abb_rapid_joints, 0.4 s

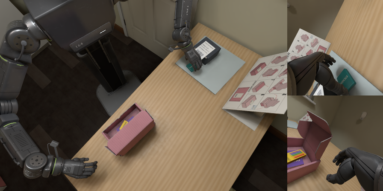R joints 20 59 -24 90 104 -49 -38, 523 -305 950, 6 37 -93, 78 56 28, 36, tips 13 15 105, 17 64 105, 3 63 105, -10 64 102, -23 66 92. L joints -8 85 -38 119 6 -42 70, 377 409 851, 3 25 -97, -100 6 -2, 76, tips 13 6 104, 18 -83 105, 3 -83 105, -10 -84 102, -24 -83 88. Torso joints 793. Base. Camera 665 -51 1669, -34 14 -93, 57 82 -8
T_ROB_R: MoveAbsJ [19.9,59.4,-24.3,89.5,104.4,-49.1,-38.0], vmax, fine, tool0;
T_ROB_R: g_MoveTo 36.0;
T_ROB_R: Set_thumb [12.7,14.9,104.7];
T_ROB_R: Set_index [17.2,63.8,105.3];
T_ROB_R: Set_middle [2.9,63.3,105.4];
T_ROB_R: Set_ring [-10.2,64.1,101.9];
T_ROB_R: Set_little [-23.3,65.7,91.7];
T_ROB_L: MoveAbsJ [-8.0,85.4,-38.0,119.4,5.8,-41.7,69.8], vmax, fine, tool0;
T_ROB_L: g_MoveTo 76.1;
T_ROB_L: Set_thumb [13.0,5.5,104.3];
T_ROB_L: Set_index [18.0,-83.2,105.4];
T_ROB_L: Set_middle [3.3,-83.2,104.8];
T_ROB_L: Set_ring [-10.3,-84.3,101.9];
T_ROB_L: Set_little [-23.7,-83.3,88.3];
Set_torso [793.0];
Set_base [0.0,0.0,0.0];

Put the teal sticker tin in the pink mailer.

T_ROB_R: g_MoveTo 36.1;
T_ROB_R: Set_thumb [13.4,15.6,104.5];
T_ROB_R: Set_index [17.2,63.9,105.3];
T_ROB_R: Set_ring [-10.2,64.2,101.9];
T_ROB_R: Set_little [-23.2,66.2,91.9];
T_ROB_L: MoveAbsJ [-7.7,85.6,-37.9,117.3,8.0,-41.9,69.3], vmax, fine, tool0;
T_ROB_L: g_MoveTo 76.0;
T_ROB_L: Set_thumb [13.1,5.5,104.4];
T_ROB_L: Set_middle [3.3,-83.4,104.8];
T_ROB_L: Set_ring [-10.3,-84.4,101.9];
T_ROB_L: Set_little [-23.8,-83.5,88.4];
Set_base [0.0,-0.1,0.0];
